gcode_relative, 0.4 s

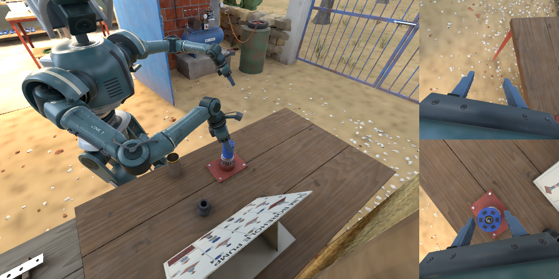R 573 -56 157, 35 11 -93, 30 -95 0, 64. L 533 441 195, 47 20 -86, 40 -91 1, 64. Base. Camera 603 -638 725, -14 71 -69, 98 18 -1

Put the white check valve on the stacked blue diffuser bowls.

T1 G91 G1 X-31.0 Y-48.2 Z37.7 A-0.4 B-0.9 C-6.8 S72.4
